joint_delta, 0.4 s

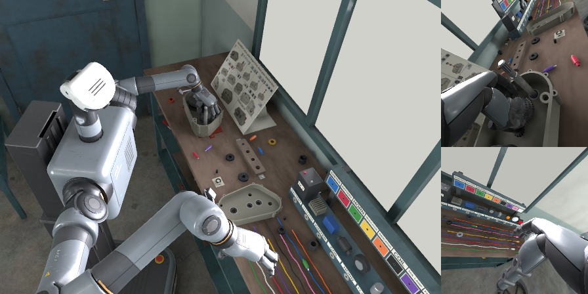R joints 52 101 -21 125 92 -79 46, 517 -299 450, 0 0 -100, 100 0 0, 96, tips 17 -13 122, 29 106 123, 6 107 125, -18 107 121. L joints -36 49 36 106 85 -66 -44, 328 581 77, 0 0 -100, -94 35 0, 45, tips 17 -15 124, 26 -76 125, 6 -76 125, -13 -41 62. Torso joints 687. Base. Camera 451 -707 1303, -2 66 -75, 99 9 5

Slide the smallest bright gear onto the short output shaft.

R499501500500501501499500 L483518549545519463541497t500498500i500501500m500500500r500500504 B500500500
